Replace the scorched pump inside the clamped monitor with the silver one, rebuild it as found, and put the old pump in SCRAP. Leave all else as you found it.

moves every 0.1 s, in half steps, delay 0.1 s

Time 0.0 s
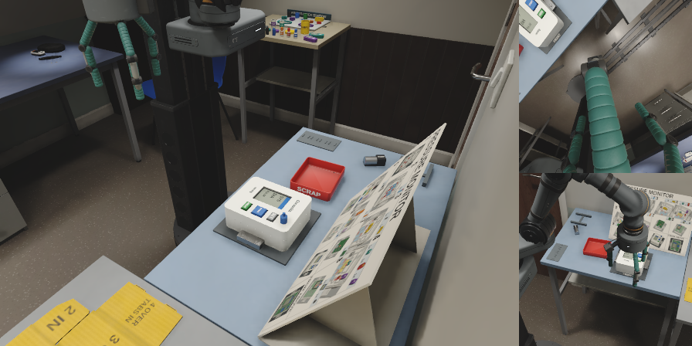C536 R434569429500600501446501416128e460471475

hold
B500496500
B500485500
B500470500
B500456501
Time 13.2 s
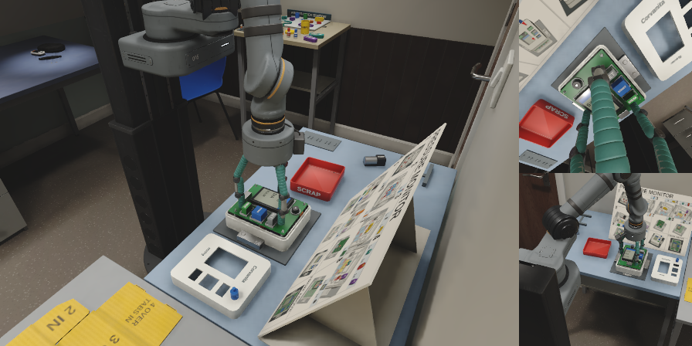C536 R503627400500600500445500416100e496500422

hold
hold
hold
hold
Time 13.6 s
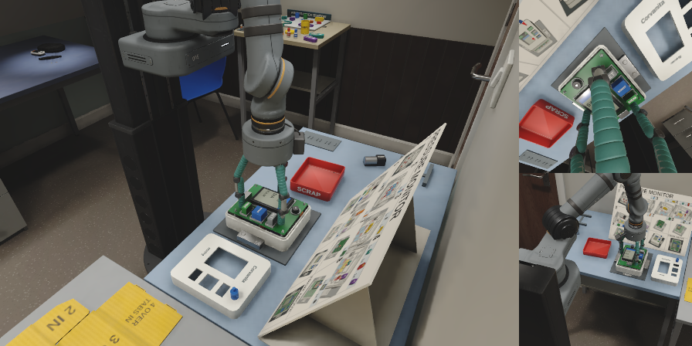C536 R504627400500600500445500416100e496500422

R500488500
R501474503500498500500
R505468521500486500500
R511472539500472500500
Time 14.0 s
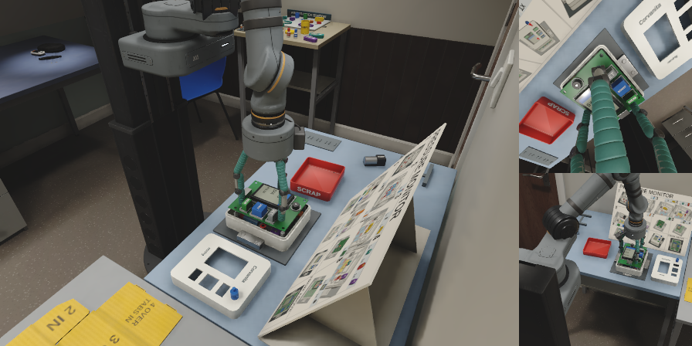C536 R504624400500600500447500415099e495498424

R519482564500456500500
R524494580500444500500
R526500590500438500500
R526500594502438501500
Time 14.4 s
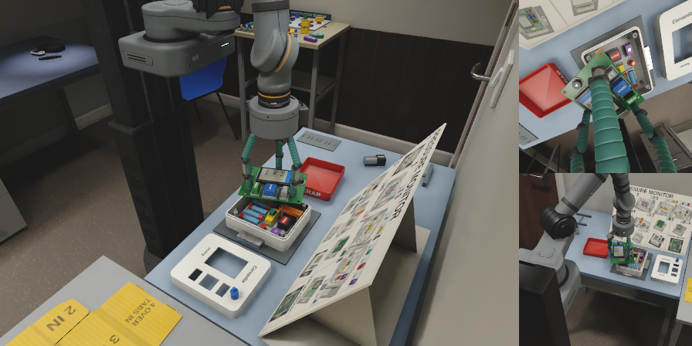C536 R508621415500600499480499402099e499492431

R526500594502438501500
R524502593501436503500
R525500592502436501500
R527498592502436501500e530496581
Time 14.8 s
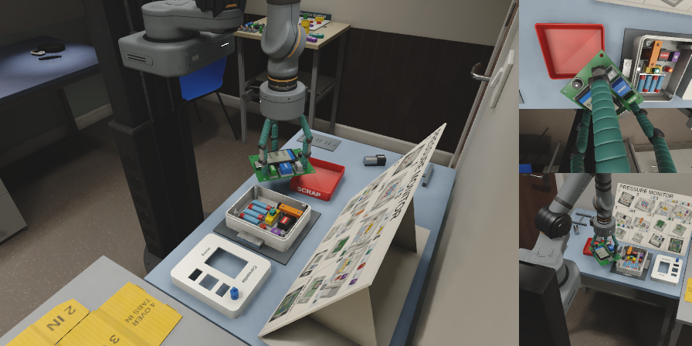C536 R513621435500600500529499404099e507489441

R526500594500436500500e520502600
R524502598499438502500
R524514589499442502500
R522532576501448503500
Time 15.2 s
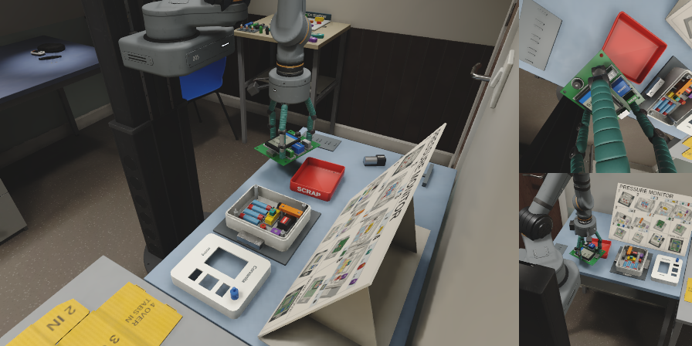C536 R519622456501600499570499429099e513489460

R514554548502466501500
R507568522500484500500
R501562507
R499544502
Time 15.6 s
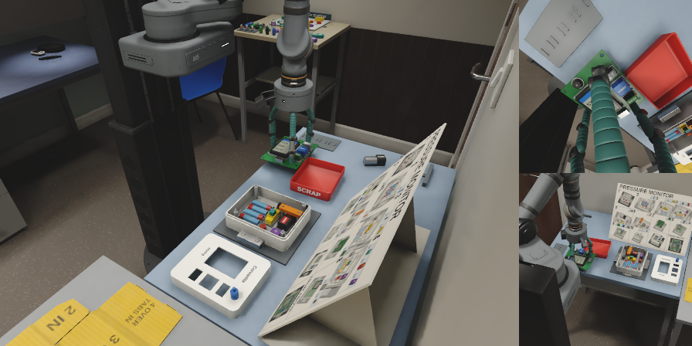C536 R522633464501600499584499446100e516500470

R496542503
R495546504
R507504495502500501500
R507504495501500503500
